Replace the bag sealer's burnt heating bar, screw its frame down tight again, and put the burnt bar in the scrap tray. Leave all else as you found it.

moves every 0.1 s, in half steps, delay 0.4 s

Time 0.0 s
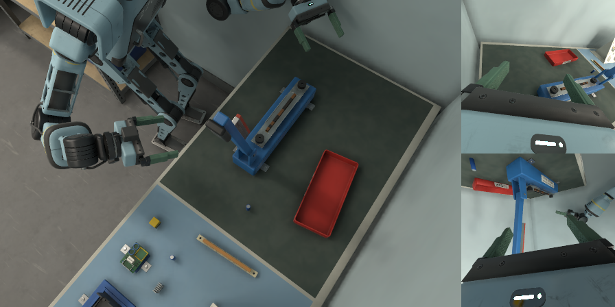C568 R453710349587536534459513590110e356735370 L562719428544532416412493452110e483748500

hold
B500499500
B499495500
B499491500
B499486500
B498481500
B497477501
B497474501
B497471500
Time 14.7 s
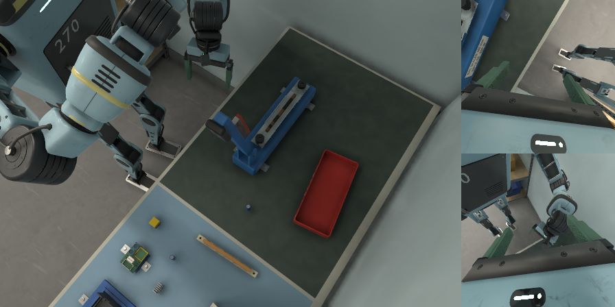C568 R458653391488577562575466557110e411636309 L474729401492596472404500529110e468705487

R510496451461504494500
R509494458467504496500
R507492464474504497500
R505492473480504496500
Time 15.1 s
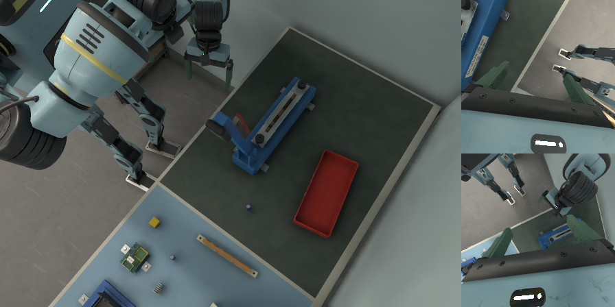C568 R461656378495596528573485566110e411627312 L474729401492596472404500528110e468704487

R503494481486502498500
R501496490493502499500
R501498496
hold
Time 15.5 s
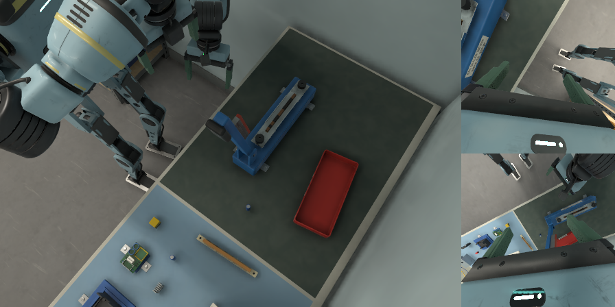C568 R463655370499600507575496566110e411622314 L474729401492596472404500528110e468705487

hold
hold
B500502499
B502508495
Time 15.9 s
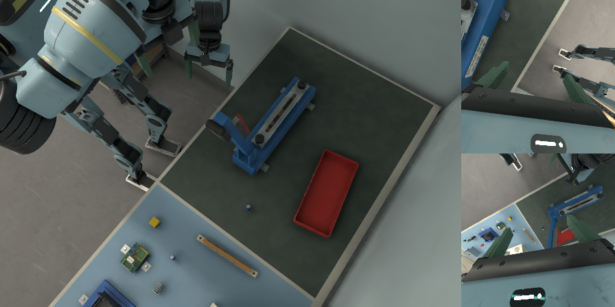C568 R463654367500600500576500565110e411620315 L474729401492596472404500528110e468705487

B504515489
B505522483
L503502503500500500500 B506527480
B507530477
B508531476
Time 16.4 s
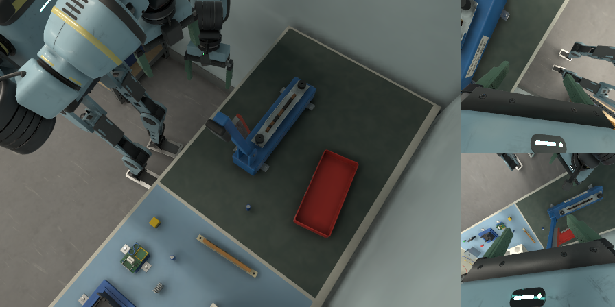C568 R463654367500600500576500565110e411620316 L474729401492596472404500529110e469705488

B507531477
B506528480
B505522484
B504515488
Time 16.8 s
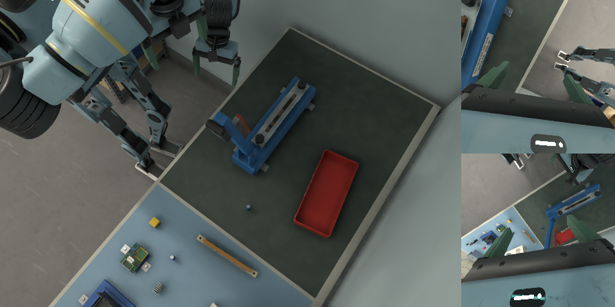C568 R467654372500600500580500560110e411620323 L480729404490596473406500535110e480705491

B502507494
hold
hold
R497500500
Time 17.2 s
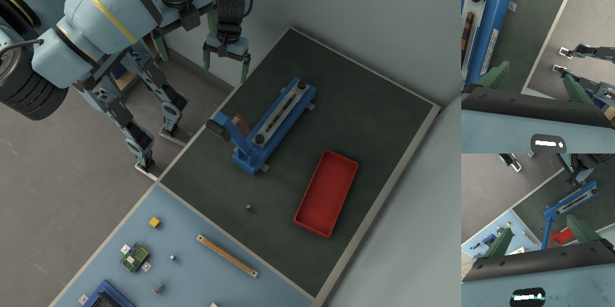C568 R472654377500600500584500555110e413620331 L487729408488596474409500541110e493705494

hold
hold
hold
hold
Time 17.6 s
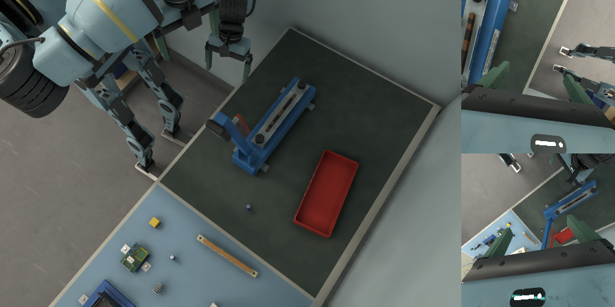C568 R472654376500600500584500554110e413620331 L487729408488596474409500541110e493705494

R504514498500500500460e497494500 L507500501501504498460
R513530497500500500460e499494502 L520502501503510500460
R522556495500500500460e507512501 L537506502504520498460
R529578493499500502460 L553508502505526497460
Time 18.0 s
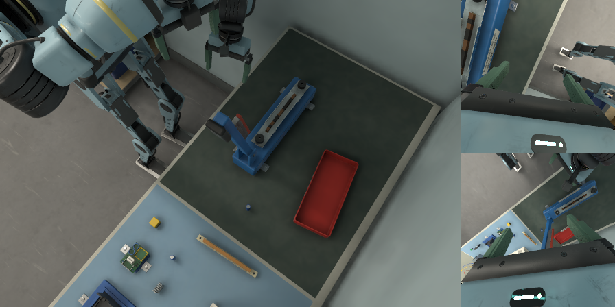C568 R472654377500600500584500554110e413620331 L487729408488596474409500541110e493705494

R533592491499502502471 L561508502507530495465
R536596491 L563510503508532494500
R536594491497500500500 L563508503508534494500
R536596491497500500500 L564506504506534492500
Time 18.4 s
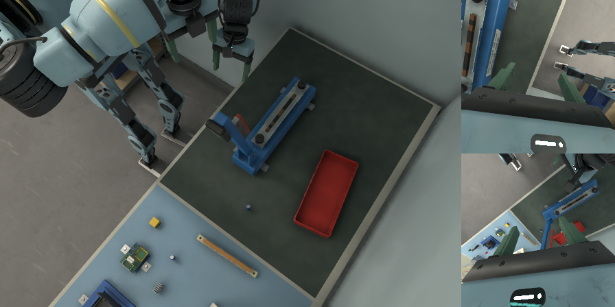C568 R475661376500600500584500554074e413621332 L491730408487596477413500549080e495702494

R536596491 L564508504505534494500
R536596491498502499500 L566508503505534494500
R536596491497502500500 L567508501505534491500
R537596490 L566508503503532490500
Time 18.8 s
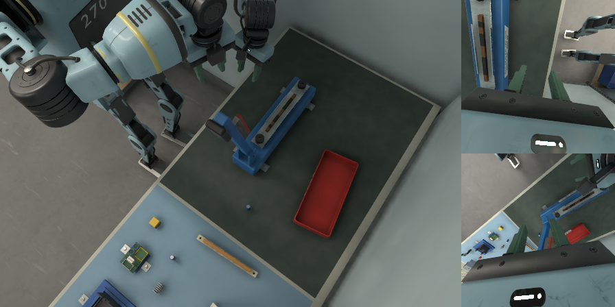C568 R482681374499600499584502554045e419631332 L505732409486598485427500568045e499696491

R543592492 L566508503505532491500
R549590489 L567508501505534491500
R556584487497502500500 L567508501503534490500
R561578486 L564510501502532491500
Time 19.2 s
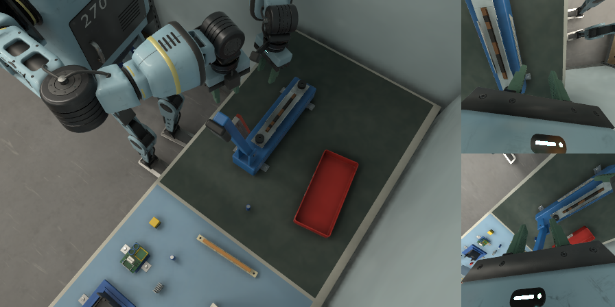C568 R490703372498600498585503553045e424642335 L519734409488599493447500585045e502690486

R557562488 L554506501501528493500
R550548490 L546504502501524493500
R545538490497500500500 L538504501501520493500
R536530491 L531504500499514494500
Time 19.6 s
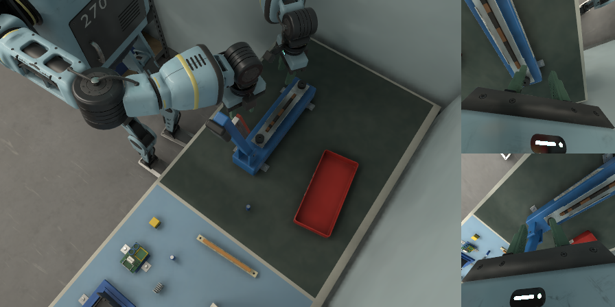C568 R501723370497600497585504552045e431654344 L534736410493600498470499595045e504684480

R528522495e521526580 L523504501500510497500
R515512497 L511500499500508497500
L503500500
hold
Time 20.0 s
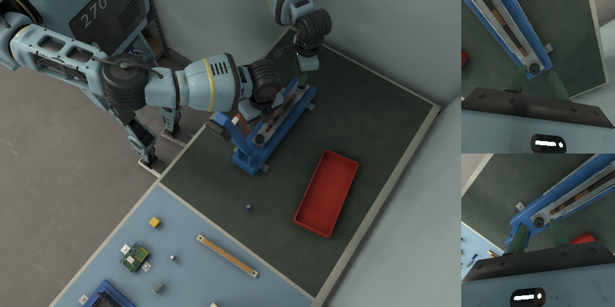C568 R512734368497600496585505552045e439663360 L544737410498600500488500599045e504680475

hold
hold
hold
R496508492500500500497 L500510497500498500497
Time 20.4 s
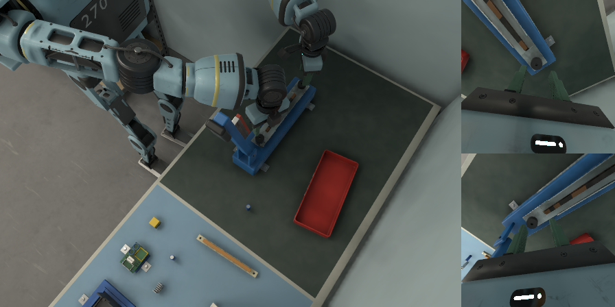C568 R516737367497600496585505552045e442667371 L547737410500600500494500600045e504679474

R492518485 L501522496500498500497
R487532481 L499538494
R487538481 L501544496
R491536489502502501500 L501540498
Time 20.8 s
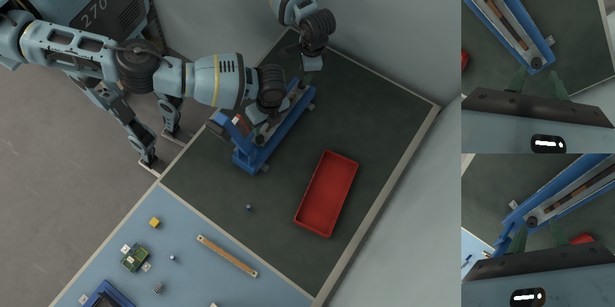C568 R516738367497600495585505552045e442667371 L547738410500600500494500600045e504679474

R497526497 L500528500
R499514502500500500500
L500504500
hold
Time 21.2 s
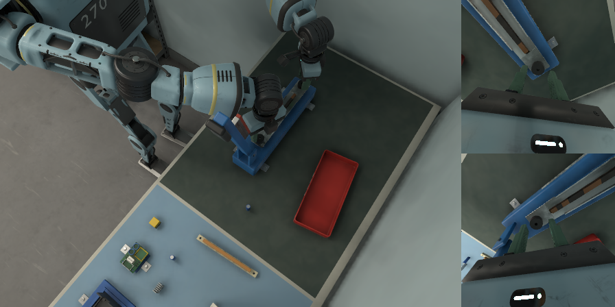C568 R513744363497600496585505552042e440670367 L547745409500600500493500600042e502681472

hold
R502500501500494500460 L500500500500496500460
R502500501500484500460 L500500500500484500460
R500500500502448501462 L500500500500446500460
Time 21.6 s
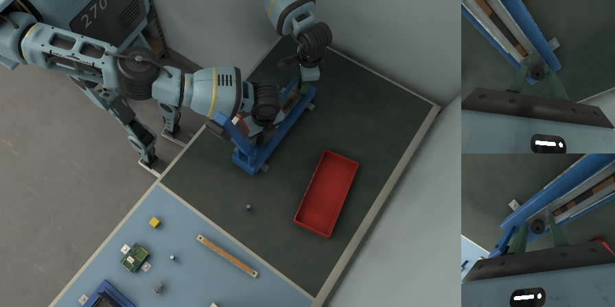C568 R513747363497600496586505551042e440672370 L547748409500600500493500600042e502683471

R501500498503410505500 L500500500500410500500e494510498
R500500500503394505500 L500500500499394502500
R500500500503390505500 L501500498499390502500
R498500499503390505500 L501500498500390500500
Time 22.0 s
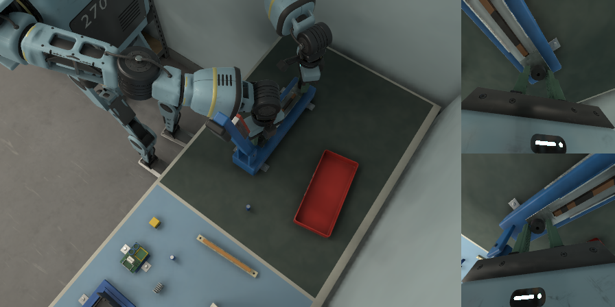C568 R513747363497600496580505560026e440672369 L547748409500600500483500599027e502683470

R498500499503390505500 L503500497500390500500
R500500497502390507500 L503500497500390500500
R500500497502390507500 L503500497498390499500e492512494
R500500497503390505500 L505500497498390499500
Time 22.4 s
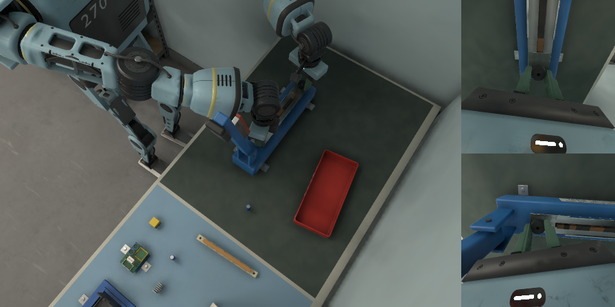C568 R513747363497600496513504599025e440672370 L547748410500600500418500557027e500685470

R500500497505390507500 L505500497498390499500
R500500497505392507500 L507500495498390499500
R500500497502392507500 L508500496498390499500
R501498496502390507500 L508500496498390499500
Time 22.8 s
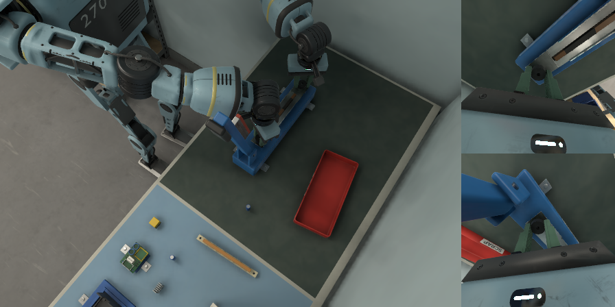C568 R513747363497600496444502583025e440672371 L547748410500600501401500489027e499686470

R501498496504390508500 L510500498498390499500e492512494
R501498496504390508500 L510500498498390499500e491514492
R501498496502390507500 L508500499498390499500e492510494
R501498496502390507500 L510500501498390499500
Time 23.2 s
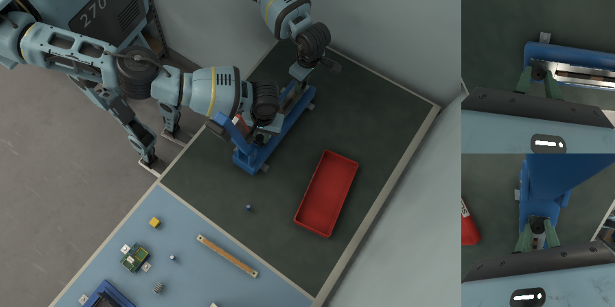C568 R513747363498600496400498506025e440672370 L546748409500600501450501414027e498688468

R501498496501398506500 L510500501498398499500
R503498497499436504500 L509500502498436499500
L510500503498476499500
hold
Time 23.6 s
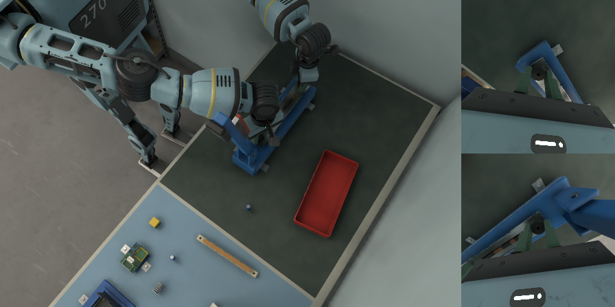C568 R512747363498600497429496430025e440672369 L546748409499600501529501404027e496691466

hold
R503498497497506500512 L509500505500504497510
R503498497497516500500 L509500505500516497500
R503500497496552499500 L506500502498554499500
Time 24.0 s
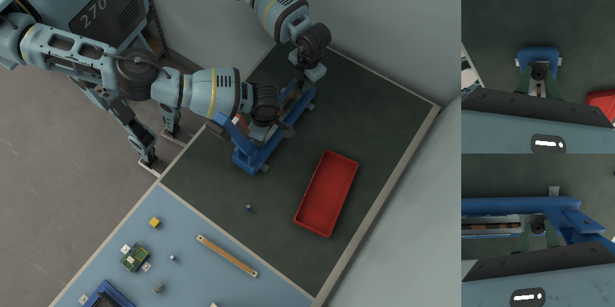C568 R512747363497600497460496408025e440672370 L546748409499600500563501423027e495691465

R500502503495590496500 L500502500500590500500
R499500502495608496500 L500500500501606498500
R500498497497610495500 L500498497498610499500
R500500500497610495500 L500498500500610500500
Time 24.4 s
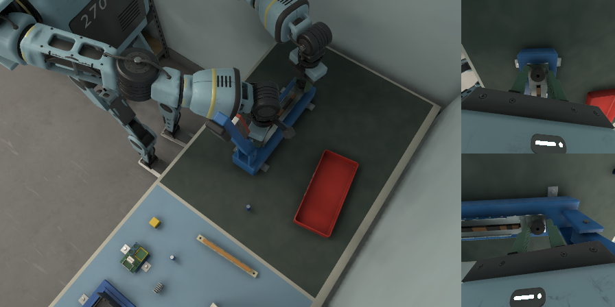C568 R513747363497600497456496410037e440672370 L547748409500600500560500420037e496691466

R500500497497610495500 L500500500500610500500
R500500503497608495500 L500500497500610500500
R500498500497608495500 L500498500500608500500
R500498500497610495500 L500498500500608500500
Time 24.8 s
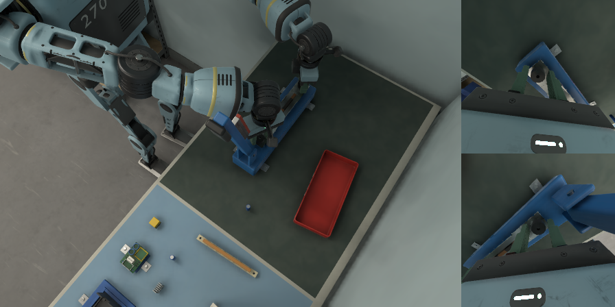C568 R513747363497600496407496464037e440672370 L547748409500600500490500401037e497689468

R501500498497610495500 L500500500498610499500
R500500500497610495500 L500500500498610499500
R500500500497610495500 L500498500501610498500
R501498498497610495500 L500498500501610498500
